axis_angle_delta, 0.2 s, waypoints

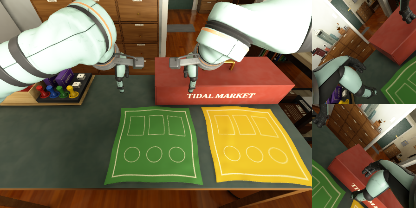R 590 -98 137, 2 0 -100, 100 0 2, 53, tips 13 7 104, 17 72 105, 3 72 105. L 590 92 137, 1 0 -100, -100 0 -1, 53, tips 13 -7 104, 18 -72 105, 4 -72 105. Base. Head 0 28. Camera 266 -3 402, 67 0 -75, 0 -100 0

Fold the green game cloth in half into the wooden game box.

right position: 0.0 0.2 0.0; rotation: -1.00 -0.04 -0.06 0.1; gripper: 5.3; thumb: 0.0 0.1 0.0; index: 0.0 0.0 0.0; middle: 0.0 0.0 0.0
left position: 0.0 0.2 0.0; rotation: -0.98 -0.12 -0.13 0.1; gripper: 5.3; thumb: 0.0 0.0 0.0; index: 0.0 0.0 0.0; middle: 0.0 0.0 0.0
base: 0.0 0.0 0.0
